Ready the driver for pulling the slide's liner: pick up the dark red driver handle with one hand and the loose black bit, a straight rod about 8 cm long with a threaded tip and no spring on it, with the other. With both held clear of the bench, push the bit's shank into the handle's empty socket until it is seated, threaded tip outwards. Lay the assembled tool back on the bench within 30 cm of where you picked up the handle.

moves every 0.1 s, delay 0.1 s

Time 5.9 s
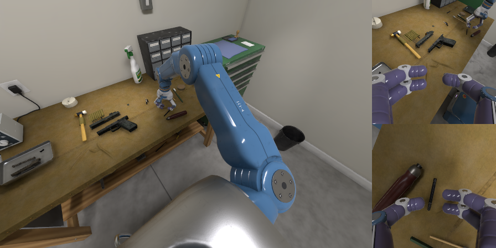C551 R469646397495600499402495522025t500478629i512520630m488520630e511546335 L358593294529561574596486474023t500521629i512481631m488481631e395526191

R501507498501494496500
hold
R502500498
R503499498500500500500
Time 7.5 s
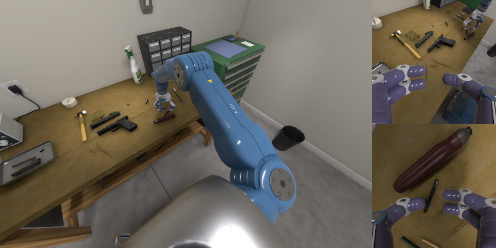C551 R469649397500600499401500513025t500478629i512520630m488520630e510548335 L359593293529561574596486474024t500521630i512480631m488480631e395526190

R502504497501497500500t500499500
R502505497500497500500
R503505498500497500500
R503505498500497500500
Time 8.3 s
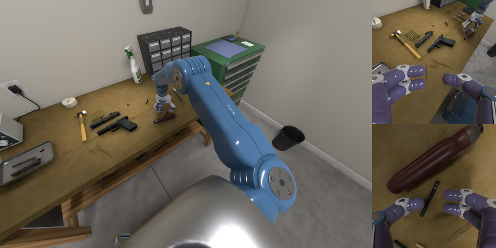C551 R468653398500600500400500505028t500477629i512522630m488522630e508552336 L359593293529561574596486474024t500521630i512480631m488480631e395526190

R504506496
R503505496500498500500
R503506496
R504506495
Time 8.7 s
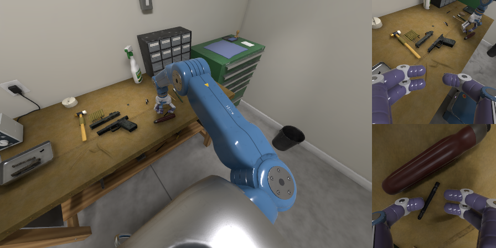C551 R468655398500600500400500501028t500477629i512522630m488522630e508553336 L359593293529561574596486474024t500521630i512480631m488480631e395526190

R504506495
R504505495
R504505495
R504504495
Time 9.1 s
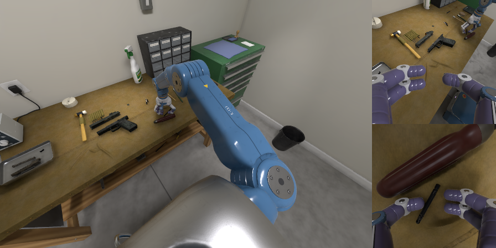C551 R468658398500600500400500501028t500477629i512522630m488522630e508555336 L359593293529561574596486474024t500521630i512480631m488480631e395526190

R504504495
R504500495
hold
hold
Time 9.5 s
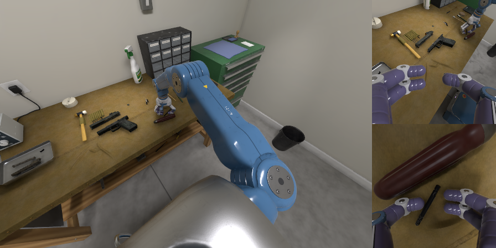C551 R468658398500600500400500501028t500477629i512522630m488522630e508555336 L358593293529561574596486474024t500521630i512480631m488480631e395526190

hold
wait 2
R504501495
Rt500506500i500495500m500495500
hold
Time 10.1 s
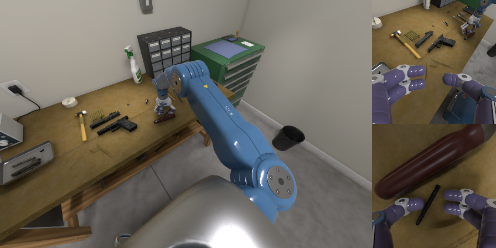C551 R468658398500600500400500501028t500477629i512522630m488522630e508555336 L359593293529561574596486474024t500521630i512480631m488480631e395526190

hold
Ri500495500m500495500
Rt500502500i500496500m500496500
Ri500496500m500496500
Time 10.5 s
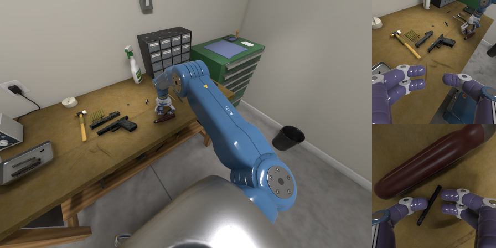C551 R468658398500600500400500501017t500483629i512517630m488517630e508555336 L359593293529561574596486474024t500521630i512480631m488480631e395526190

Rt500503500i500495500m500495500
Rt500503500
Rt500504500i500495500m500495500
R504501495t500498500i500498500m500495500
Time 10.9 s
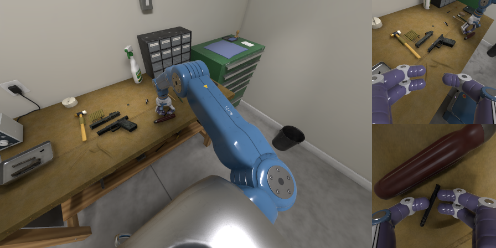C551 R468658398500600500400500501009t500485629i512512630m488511630e508555336 L359593293529561574596486474024t500521630i512480631m488480631e395526190

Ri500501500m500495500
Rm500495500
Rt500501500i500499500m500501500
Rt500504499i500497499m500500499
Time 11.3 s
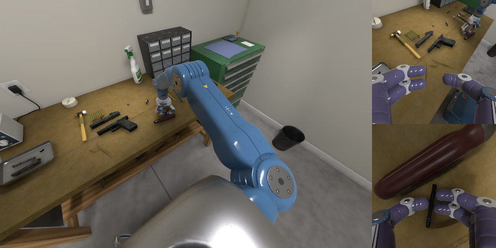C551 R468658398500600500400500501008t500484629i512512630m488506630e508555336 L359593293529561574596486474024t500521630i512480631m488480631e395526190

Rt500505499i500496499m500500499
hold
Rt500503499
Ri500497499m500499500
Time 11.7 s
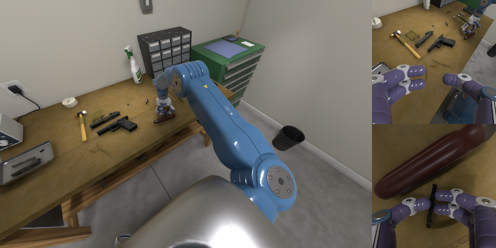C551 R468658398500600500400500501004t500487629i512510630m488506629e508555336 L359593293529561574596486474024t500521630i512480631m488480631e395526190

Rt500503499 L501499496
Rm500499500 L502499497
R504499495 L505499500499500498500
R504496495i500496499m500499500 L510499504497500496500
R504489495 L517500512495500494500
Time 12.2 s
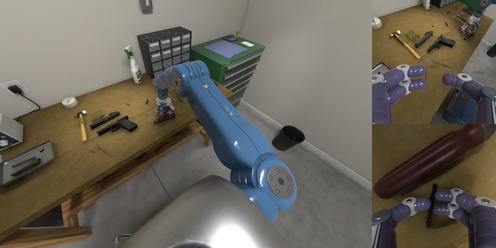C551 R468658398499600500400499502004t500487629i512510630m488506630e508555336 L359593294530561573595485474024t500521630i512480631m488480631e395525191

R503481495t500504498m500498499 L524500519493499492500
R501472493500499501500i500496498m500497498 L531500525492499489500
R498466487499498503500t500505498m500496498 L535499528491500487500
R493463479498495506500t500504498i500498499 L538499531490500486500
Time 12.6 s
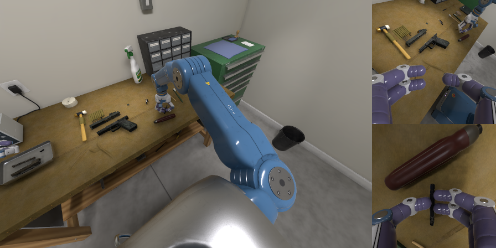C551 R467648398498600501400498501002t500487629i512508630m488506630e510546334 L370593304538564567592470476024t500521630i512480631m488480631e401520209

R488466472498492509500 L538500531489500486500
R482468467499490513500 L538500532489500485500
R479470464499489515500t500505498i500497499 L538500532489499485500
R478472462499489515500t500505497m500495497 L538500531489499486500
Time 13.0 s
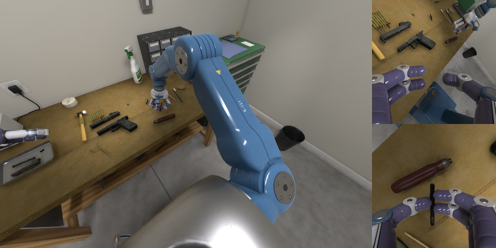C551 R461636388486599499401486491002t500488629i512508630m488506631e512534328 L384594316550565557585451482024t500521630i512480631m488480631e407519224

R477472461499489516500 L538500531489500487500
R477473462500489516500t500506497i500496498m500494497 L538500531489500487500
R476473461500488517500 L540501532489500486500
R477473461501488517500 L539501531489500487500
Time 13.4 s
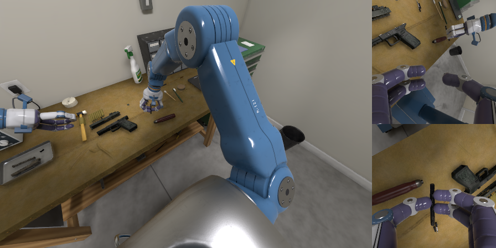C551 R450624371463593494411463474002t500488630i512507630m488506631e515520317 L401594332563563545573432493024t500521630i512480631m488480631e416525246

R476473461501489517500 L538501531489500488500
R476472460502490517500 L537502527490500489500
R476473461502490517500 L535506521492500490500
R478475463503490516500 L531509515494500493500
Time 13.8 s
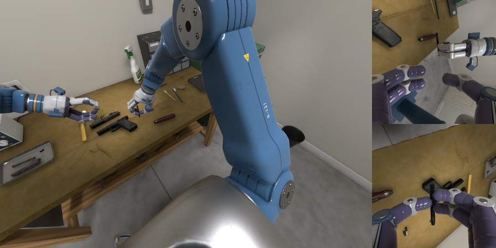C551 R440613356444583490426445461002t500488630i512507630m488506631e514512306 L416595344574558535561421505024t500521630i512480631m488480631e421535258

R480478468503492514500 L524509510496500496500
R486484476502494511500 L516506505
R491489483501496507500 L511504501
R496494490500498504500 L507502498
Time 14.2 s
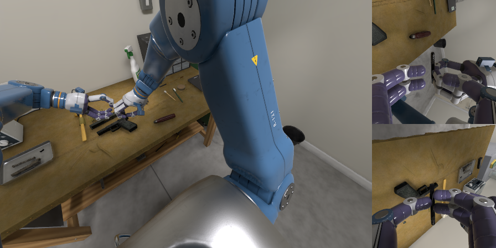C551 R433605346433573488439436452002t500488630i512507630m488506631e512509299 L424599349577556531557418509024t500521630i512480631m488480631e424539262

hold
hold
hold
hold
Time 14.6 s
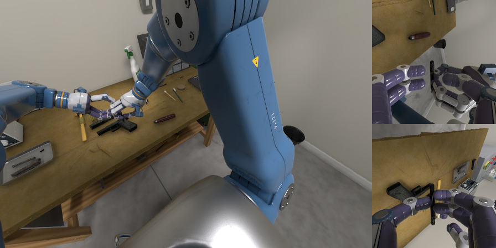C551 R432604344431571486442434451002t500488630i512507630m488506631e512509297 L425599350576556532557418508024t500521630i512480631m488480631e424539262

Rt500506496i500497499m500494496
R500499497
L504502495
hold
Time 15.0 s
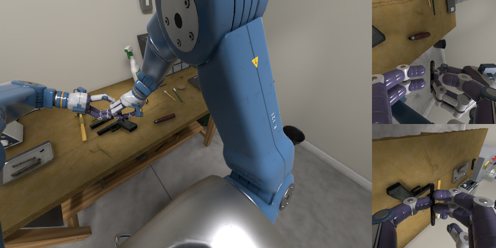C551 R431604343431571486442434451002t500488630i512507631m488506631e512509297 L425599350576556532557418508024t500521630i512480631m488480631e424539262

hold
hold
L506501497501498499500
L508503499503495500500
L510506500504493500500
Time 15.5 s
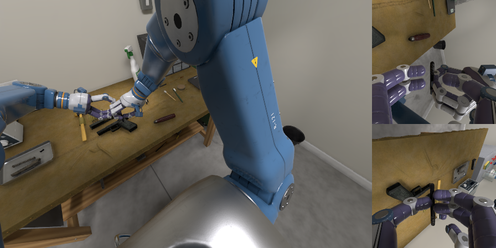C551 R431604343431571486442434451002t500488630i512507631m488506631e512509297 L426600351575555536556418509024t500521630i512480631m488480631e425537262

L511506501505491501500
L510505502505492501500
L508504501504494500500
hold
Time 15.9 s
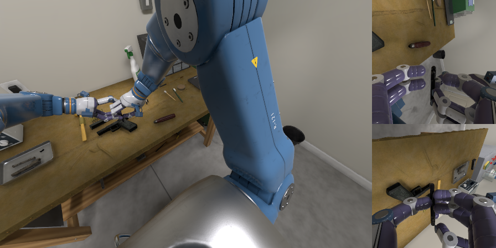C551 R431604343431571486442434451002t500488630i512507631m488506631e511509297 L428603353570553547556418510024t500521630i512480631m488480631e429532261

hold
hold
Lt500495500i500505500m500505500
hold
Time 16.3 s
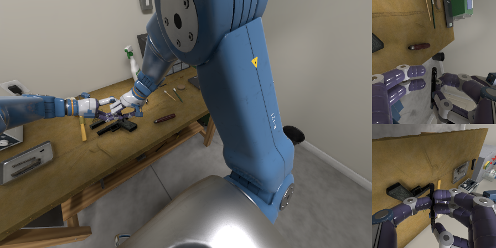C551 R431604343431571486442434451002t500488630i512507631m488506631e512509297 L429603353570553548556417510023t500520630i512480631m488480631e430532261

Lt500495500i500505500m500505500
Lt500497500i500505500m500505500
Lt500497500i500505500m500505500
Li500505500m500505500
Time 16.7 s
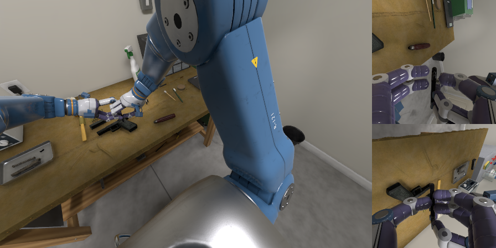C551 R431604343431571486442434451002t500488630i512507631m488506631e512509297 L429603353570553548556417510011t500515630i512487631m488487631e430532261

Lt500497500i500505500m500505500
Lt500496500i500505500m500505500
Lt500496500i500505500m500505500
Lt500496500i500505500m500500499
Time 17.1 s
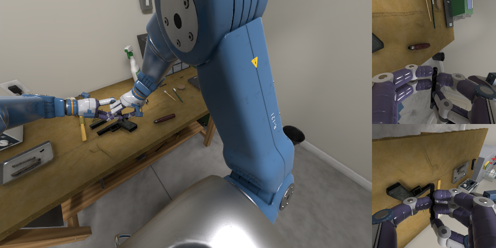C551 R431604343431571486442434451002t500488630i512507631m488506631e512509297 L428603353570553548556417510003t500512630i512492631m488491631e430532261

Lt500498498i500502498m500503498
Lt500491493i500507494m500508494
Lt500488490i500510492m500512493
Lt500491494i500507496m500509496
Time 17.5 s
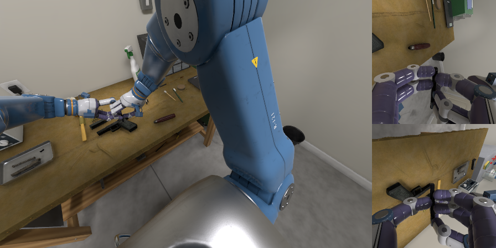C551 R431604343431571486442434451002t500488630i512507631m488507631e512509297 L428603353570553548556417510001t500510629i512493630m488492630e430532261

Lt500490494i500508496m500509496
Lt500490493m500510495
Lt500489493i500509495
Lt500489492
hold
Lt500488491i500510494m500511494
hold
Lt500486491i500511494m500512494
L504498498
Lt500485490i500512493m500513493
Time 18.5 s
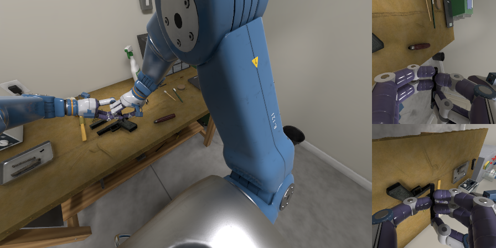C551 R431604343431571486442434451002t500488630i512507631m488506631e512509297 L429603353570553548556418510000t500510630i512493630m488492631e430532261

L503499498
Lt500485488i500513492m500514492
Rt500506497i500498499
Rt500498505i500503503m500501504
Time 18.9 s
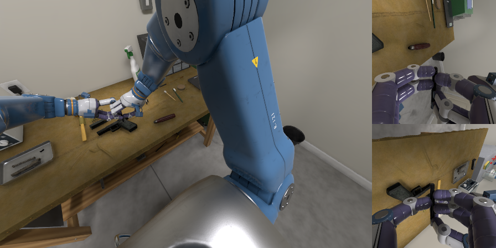C551 R432604343431571486442434451002t500488630i512507631m488506631e512509297 L429603353570553548556418510000t500510630i512493631m488492631e430532261

Rt500480515i500526517m500523517 Lt500484487i500514491m500515491
Rt500453519i500545519m500551519
Rt500446512i500556513m500555514
Rt500456502i500543502m500541503 L503498498
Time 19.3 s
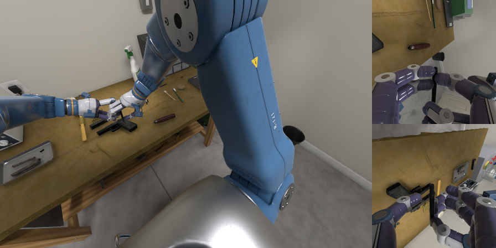C551 R431604343431571486442434451079t500450649i512546651m488547651e512509297 L429603353570553548556417510000t500510630i512493631m488493631e430532261

Rt500476497m500523497
Rt500489497i500513496m500515496
hold
R502499497t500503499i500498498m500499498
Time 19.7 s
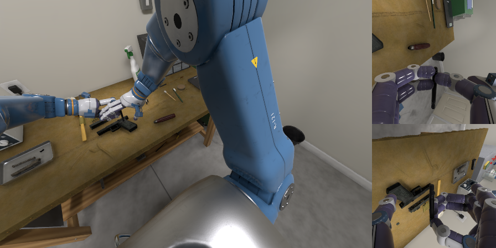C551 R431604343431571486442434451126t500426646i512572647m488572648e512509297 L429603353570553548556417510000t500510630i512493631m488493631e430532261

R506495496t500512500i500489500m500490499
R511491496t500514500i500488500
R518487496499501500500t500512500i500489500m500490500
R523488498497503499500i500489500m500489500
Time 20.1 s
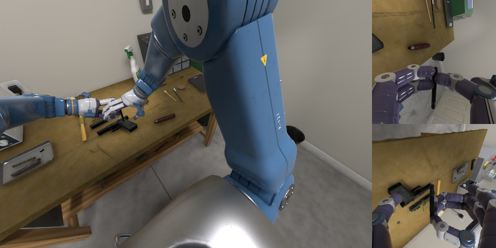C551 R435601343431571486442434452104t500440646i512560647m488561647e516507296 L429603353570553548556417510000t500510630i512493631m488493631e430532261

R524492502494506497500t500505500i500489500m500489500
R522499507492509495500t500504500i500489500m500489500
R518507512490511494500t500506500i500489500m500489500
R515513514489513494500t500507500i500489500m500489500
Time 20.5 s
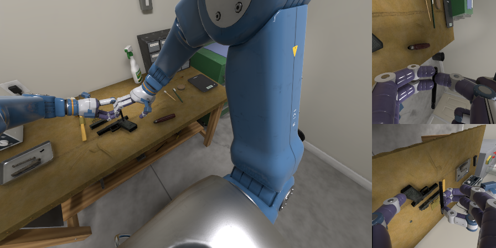C551 R444601346433573486434433467086t500445646i512547647m488548647e525505301 L429603353570553548556417510000t500510630i512493631m488493631e430532261

R514516516489514494500t500508500i500489500m500489500
R515515516489515494500t500509500i500488500m500488500
R515515516490515493500t500509500i500489500m500488500
R515515516490515493500t500509500i500495500m500495500 Lm500514492
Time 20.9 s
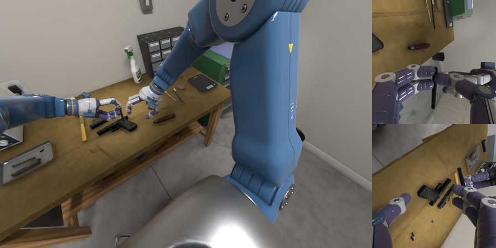C551 R450608353437577487423436492063t500455646i512534647m488535647e530508309 L429603353570553548556417510000t500510630i512493631m488493631e430532261

R514515516490515494500t500508500i500496500m500495500
R514515516490515494500t500511500 L502499498500500500500
R514516516490516494500t500502499i500496499m500496499 L500499499499499501500
R515515516490516494500t500505499i500494499m500494499 L497500499498497501500
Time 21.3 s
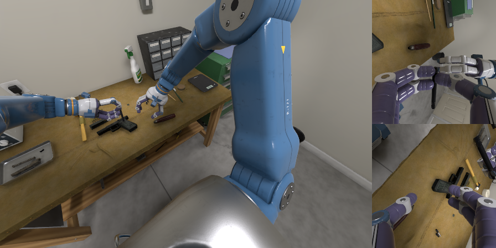C551 R455615360442580489419444518048t500465646i512531647m488531647e532513317 L428603353570554548556418511000t500510630i512493631m488493631e430532261

R515515516491516494500i500498499m500498499 L493500500496495501500
R515515516491516494500t500506499i500498499m500497499 L490501501493493502500
R515515516491517494500t500501500i500501500m500501500 L486502502491491503500
R515516516491517494500t500502501i500502501m500502501 L483503503491489503500
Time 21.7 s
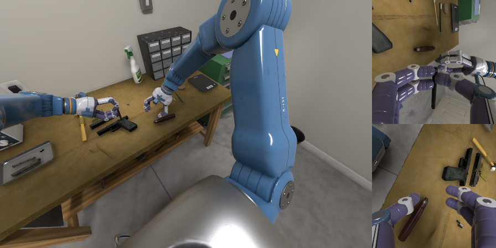C551 R460620367445583490421453540042t500468645i512527646m488527646e534516322 L424604354565559549557420521000t500510630i512493631m488493631e429532261

R515515516492516494500t500500501m500503501 L481504503491488503500
R516515516492516494500 L481504503490488503500
R516515516492517494500i500501500 L481504503491487503500
R516516517492518494500 L481504503491486503500
